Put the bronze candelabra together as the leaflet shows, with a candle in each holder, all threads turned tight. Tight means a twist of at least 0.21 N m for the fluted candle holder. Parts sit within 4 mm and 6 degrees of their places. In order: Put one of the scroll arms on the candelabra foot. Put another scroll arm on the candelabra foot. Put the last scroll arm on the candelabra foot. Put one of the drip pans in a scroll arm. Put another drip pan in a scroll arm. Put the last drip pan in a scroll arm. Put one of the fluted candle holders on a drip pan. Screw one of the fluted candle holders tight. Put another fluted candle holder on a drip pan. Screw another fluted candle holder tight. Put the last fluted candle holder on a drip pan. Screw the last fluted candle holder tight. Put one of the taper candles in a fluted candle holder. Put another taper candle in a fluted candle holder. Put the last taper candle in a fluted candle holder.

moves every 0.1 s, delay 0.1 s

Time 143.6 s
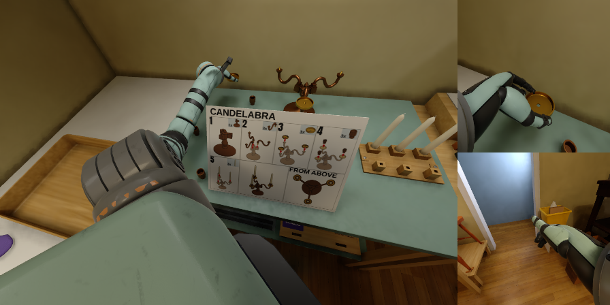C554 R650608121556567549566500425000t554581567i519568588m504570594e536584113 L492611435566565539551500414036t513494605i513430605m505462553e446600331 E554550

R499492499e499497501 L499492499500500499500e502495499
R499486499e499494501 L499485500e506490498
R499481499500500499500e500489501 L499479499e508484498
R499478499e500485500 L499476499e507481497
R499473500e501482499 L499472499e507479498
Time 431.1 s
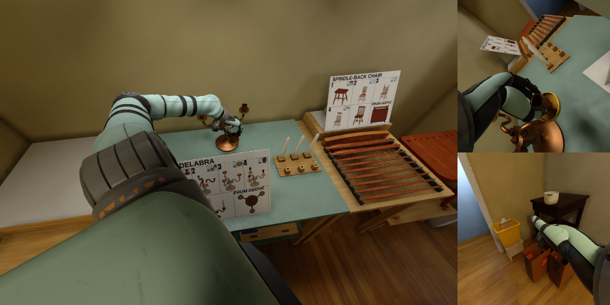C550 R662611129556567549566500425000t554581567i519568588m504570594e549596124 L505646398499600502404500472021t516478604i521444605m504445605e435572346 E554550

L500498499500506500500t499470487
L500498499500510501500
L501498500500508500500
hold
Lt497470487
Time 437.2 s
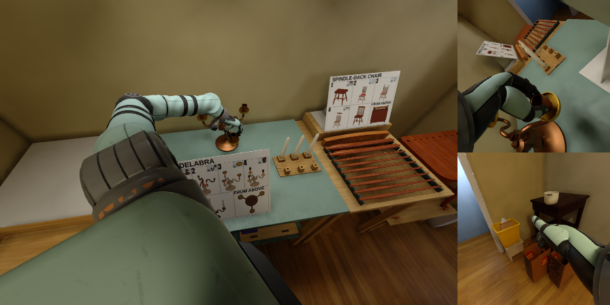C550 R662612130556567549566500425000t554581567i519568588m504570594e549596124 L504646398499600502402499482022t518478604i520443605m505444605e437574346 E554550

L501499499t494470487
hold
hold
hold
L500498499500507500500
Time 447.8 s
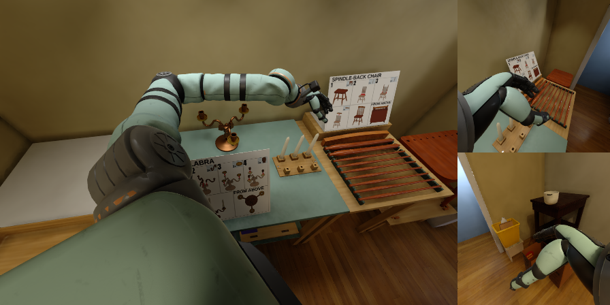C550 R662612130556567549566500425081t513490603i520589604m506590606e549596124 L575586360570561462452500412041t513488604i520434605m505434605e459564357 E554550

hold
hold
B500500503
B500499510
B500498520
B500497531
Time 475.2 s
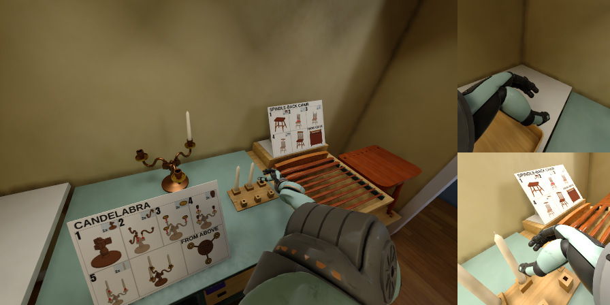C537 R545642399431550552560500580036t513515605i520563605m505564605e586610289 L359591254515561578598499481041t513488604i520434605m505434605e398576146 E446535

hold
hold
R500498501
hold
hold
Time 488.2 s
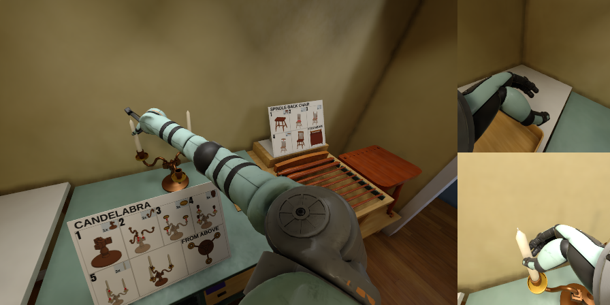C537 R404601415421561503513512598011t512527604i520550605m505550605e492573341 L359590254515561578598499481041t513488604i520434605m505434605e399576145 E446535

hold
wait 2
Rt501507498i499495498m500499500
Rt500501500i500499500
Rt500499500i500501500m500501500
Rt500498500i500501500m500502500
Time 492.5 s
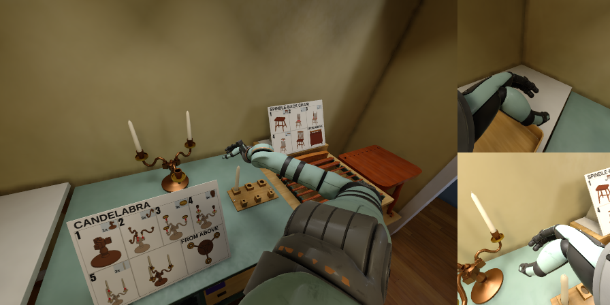C537 R508618401419555521528505596036t512515605i520564605m506564605e591588315 L359590254515561578598499481041t513488604i520434605m505434605e398576146 E446535

R551530485503506502500
R541534485503505501500
R530536487503505501500
R514533492502503501500
R501527498501502501500
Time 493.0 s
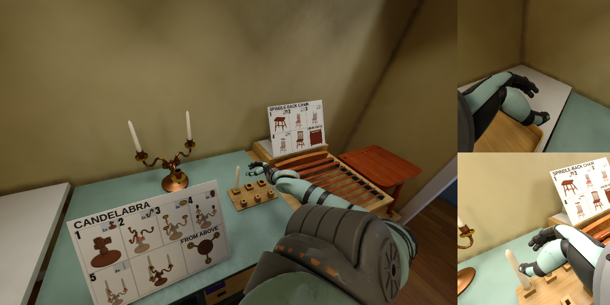C537 R530636395420551531537501593036t512515605i520564605m506564605e593599298 L359590254515561578598499481041t513488604i520434605m505434605e398576146 E446535

R498516500
hold
hold
hold
hold
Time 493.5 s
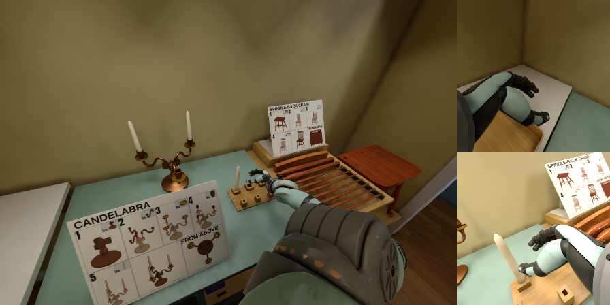C537 R530642395420551533538500593036t512515605i520564605m506564605e591603297 L359590254515561578598499481041t513488604i520434605m505434605e398576146 E446535

R500498500
R499498501
hold
hold
hold
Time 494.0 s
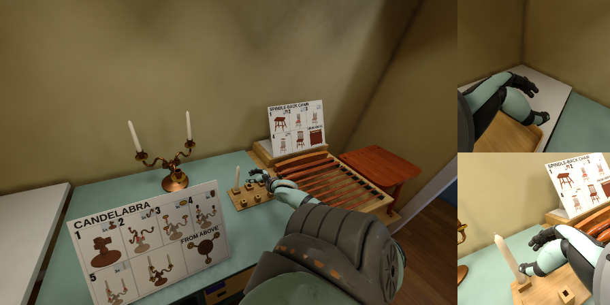C537 R529642395420551533538500592036t512515605i520564605m506564605e591603297 L359590254515561578598499481041t513488604i520434605m505434605e398576146 E446535

R491500503501499500500
R482502506
R479504507e486510511
R480503508500500499500e486509511
R483502507e487508509
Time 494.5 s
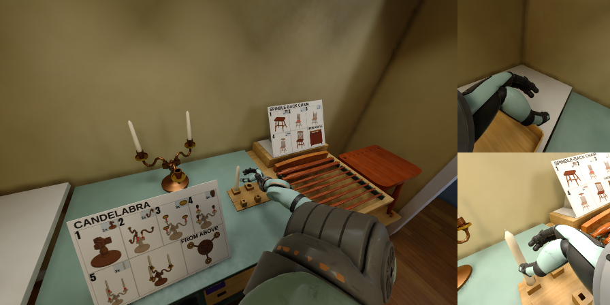C537 R521644398420551532537499593036t512515605i520564605m506564605e585607301 L359590254515561578598499481041t513488604i520434605m505434605e398576146 E446535

R487502505
R494500502
hold
R500498499
hold
Rt500503500i500497500m500497500
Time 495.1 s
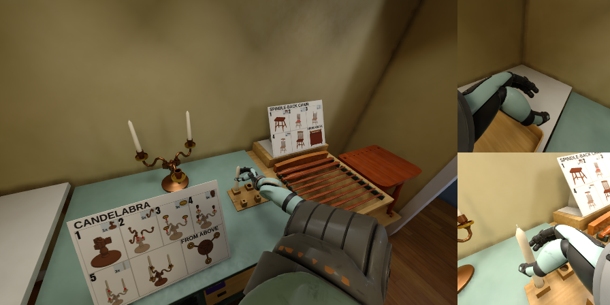C537 R517645400420551532537499593036t512515605i520564605m506564605e582609303 L359590254515561578598499481041t513488604i520434605m505434605e398576146 E446535

Rt500505500i500495500m500495500
Rt500505500i500495500
Rt500505500i500494500m500495500
Rt500505500i500494500m500495500
Rt500505500i500494500m500495500
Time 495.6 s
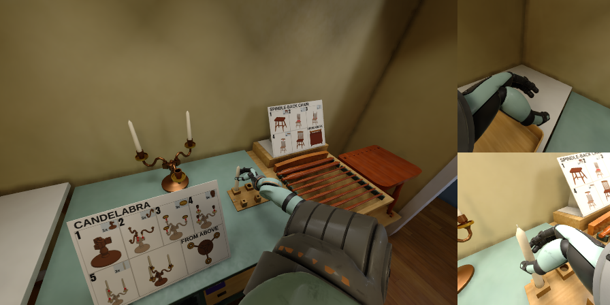C537 R517645400420551532537499593023t513521605i520556606m506557605e582609303 L359590254515561578598499481041t513488604i520434605m505434605e398576146 E446535

Rt500505500i500494500m500495500
Rt500505500i500494500m500495500
Rt500505500i500494500m500495500
Rt500501500i500499500m500495500
Rt500505498i499497499m500499499
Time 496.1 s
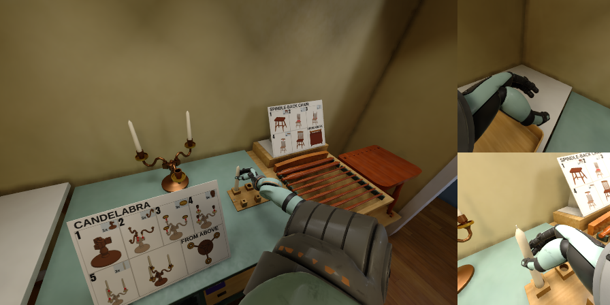C537 R517645400420551532537499593014t513524605i520550606m506551606e582609303 L359590254515561578598499481041t513488604i520434605m505434605e398576146 E446535

Rt501510497i499496498m499498498
Rt501515495i499493497m499496497
hold
Rm500495498
hold
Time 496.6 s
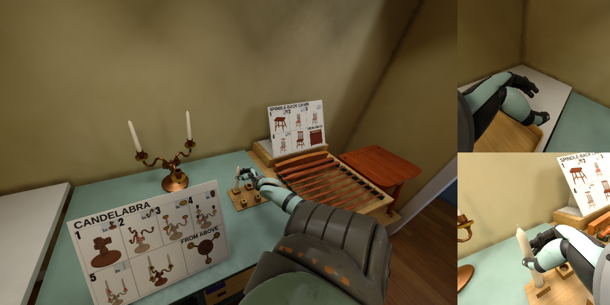C537 R517645400420551532537499593011t513526604i520550605m505551605e582609303 L359590254515561578598499481041t513488604i520434605m505434605e398576146 E446535

hold
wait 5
R501496499
R501493499
R501490499
R500488499
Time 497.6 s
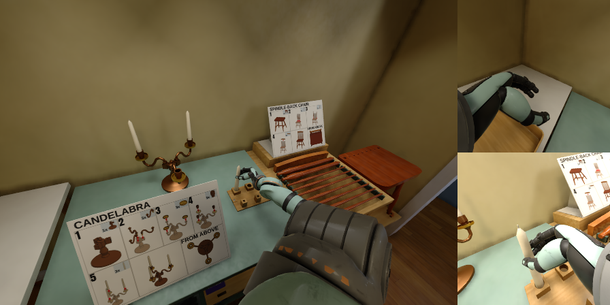C537 R517643400420551532537499593011t513526604i521550605m505551605e583608303 L359590254515561578598499481041t513488604i520434605m505434605e398576146 E446535

R500485499
R500482499
R499478499500499500500
R495473498500498501500
R484468496500496501500
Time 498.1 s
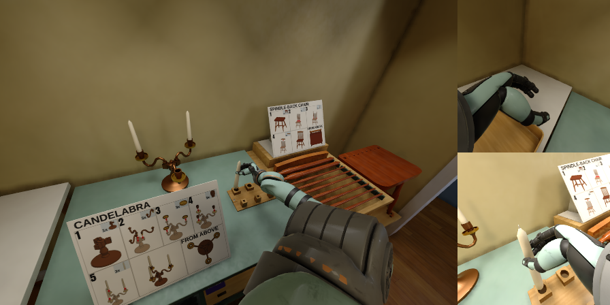C537 R516634400420551531536500593011t512527604i521550605m505551605e586604305 L359590254515561578598499481041t513488604i520434605m505434605e398576146 E446535

R473464494500493500500
R465460492500491500500
R458459491500491500500
R454459489501492500500e489488527
R453460487501493500500e485490528
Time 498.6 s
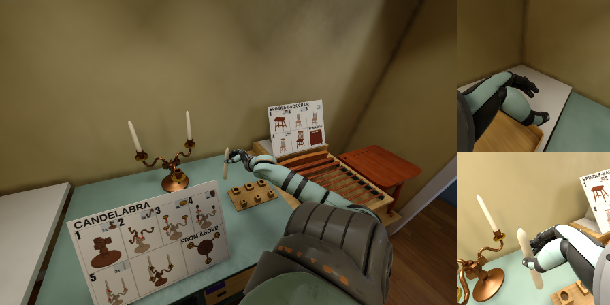C537 R498614396416551520523499597011t512527604i521550605m505551605e584597317 L359590254515561578598499481041t513488604i520434605m505434605e398576146 E446535

R452462487500492500500e481490530
R451464487500490501500e478487532
R450465487500488501500e476481534
R450467488500486500500
R453472489500485500500
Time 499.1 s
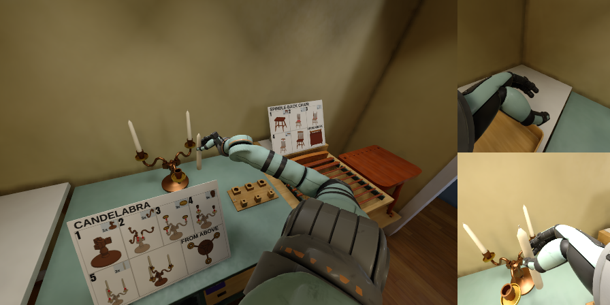C537 R470595388414551505505499600011t512527604i521550605m505551605e571588335 L359590254515561578598499481041t513488604i520434605m505434605e398576146 E446535

R459479490500485500500
R472496493500489501500
R486511496500494501500
R496510498t502512497i498493498m500494498
hold
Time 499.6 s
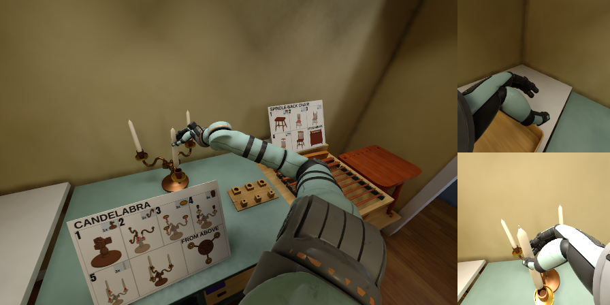C537 R454592384415551488486499599011t512527604i521550605m505551605e563586340 L359590254515561578598499481041t513488604i520434605m505434605e399576145 E446535

R501500499500499500500
hold
hold
R500501499499500497500
R500504500499500495500
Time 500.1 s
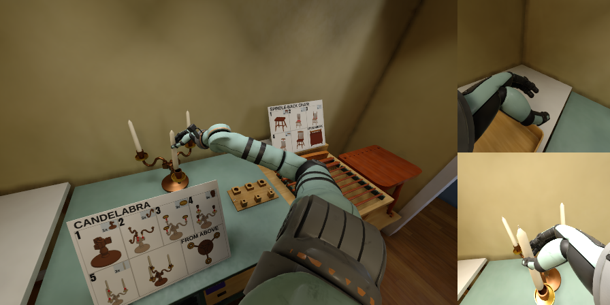C537 R454593384415551488485500599012t513526605i520550605m506551605e563585341 L359590254515561578598499481041t513488604i520434605m505434605e398576145 E446535

hold
hold
hold
hold
hold
R500500499499500499500
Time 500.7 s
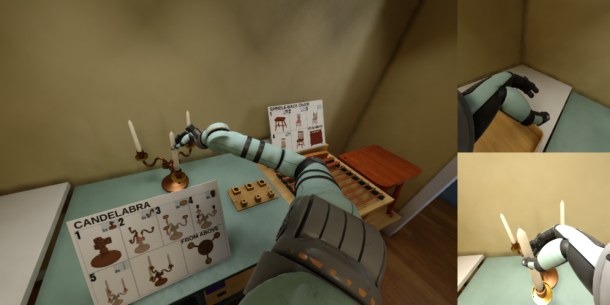C537 R453594384417554487485501599012t513526605i520550605m506551605e562584341 L359590254515561578598499481041t513488604i520434605m505434605e398576145 E446535

R500501499
R501501499
R501501499
R501501499
R501502499
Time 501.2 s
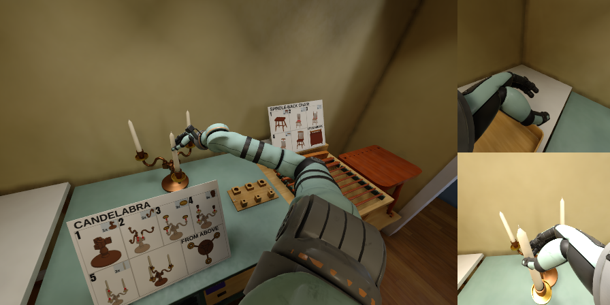C537 R453596384418555487485502599012t513526605i520550605m506551605e562584341 L359590254515561578598499481041t513488604i520434605m505434605e398576145 E446535

R500503499
R500503499
R501504499
R501504499
R501504499
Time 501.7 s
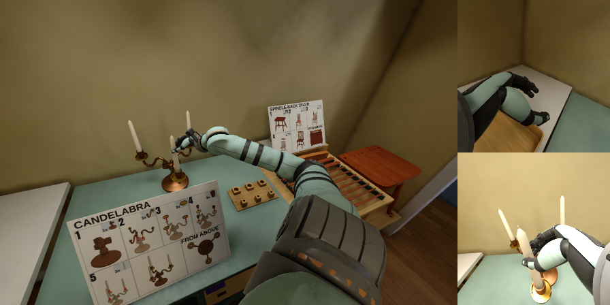C537 R453598384418555487485502599012t513526605i520549605m506551605e562586341 L359590254515561578598499481041t513488604i520434605m505434605e398576145 E446535

R501504499
R501504500
R501504500
hold
hold
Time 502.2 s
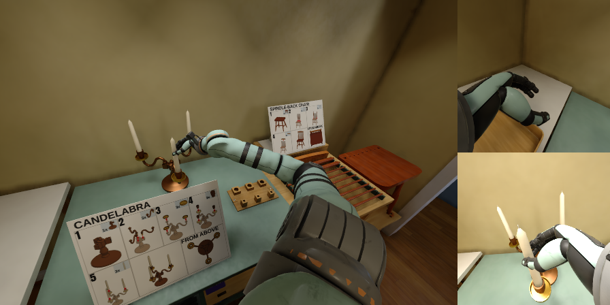C537 R453601384418555487485502599012t513526605i520549605m506551605e562588340 L359590254515561578598499481041t513488604i520434605m505434605e398576146 E446535

R500500499
hold
Rt501511497i499495499m499496499
Rt500504499i500498499m500499499
Rt500499500i500501500m500501500
Rt500499500i500501500
Rt500498500i500502500m500502500
Rt500498500i500503500m500503500
Rt500495500i500506500m500505500
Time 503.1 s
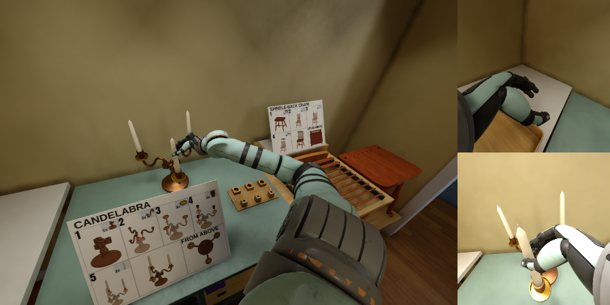C537 R453601384418555487485502599017t513523605i520552606m506553605e561588340 L359590254515561578598499481041t513488604i520434605m505434605e398576145 E446535

Rt500491500i500511500m500510501
Rt500491500i500511500m500510501
Rm500507500
R501498499t500497500
hold
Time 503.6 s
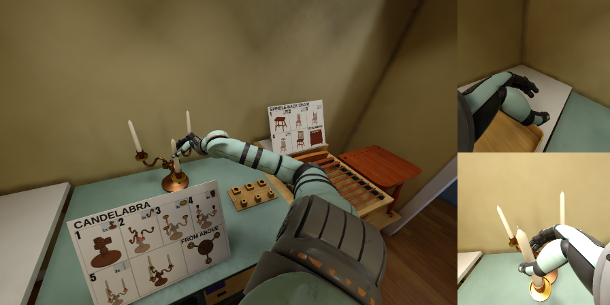C537 R453601384418555487485502599038t513513605i520564606m506564605e562588340 L359590254515561578598499481041t513488604i520434605m505434605e398576145 E446535

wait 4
R512497501
R524496503500501500500
R533495505
R540497507500502499500
R545505514501505498500
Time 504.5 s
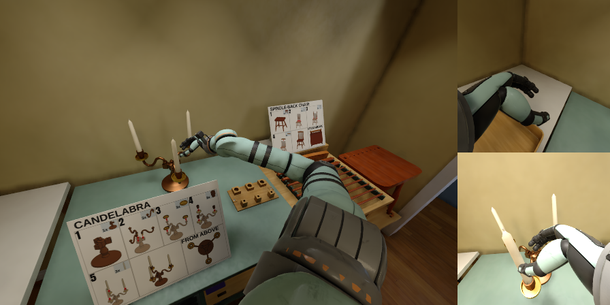C537 R465600386418555488487502599038t513513605i520564606m506564605e573581337 L359590254515561578598499481041t513488604i520434605m505434605e399576145 E446535

R547513521501507497500
R547518525501508496500
R545521527501509495500
R540520525500512494500
R534518522500515494500
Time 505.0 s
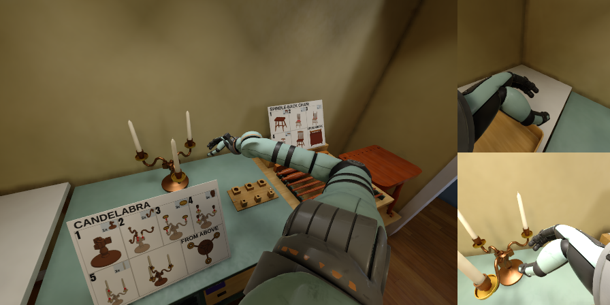C537 R489609400421561500501501600038t513513605i520564606m506564605e583578330 L359590254515561578598499481041t513488604i520434605m505434605e398576146 E446535

R527515518501513494500
R521511514501510495500
R512506508500506497500
hold
hold
